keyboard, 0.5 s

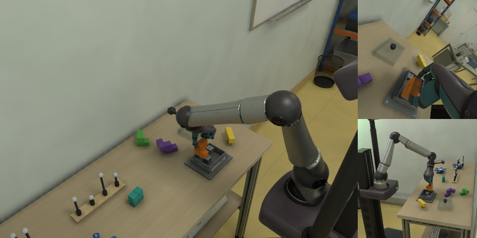R 88 888 952, 0 100 0, 67 0 75, 33, tips 15 13 124, 15 77 125, 6 45 63, -10 42 56, -22 42 51. Base. Camera 1008, 0 63 78, 100 1 0

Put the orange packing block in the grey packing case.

> a1 f20 e1 x15
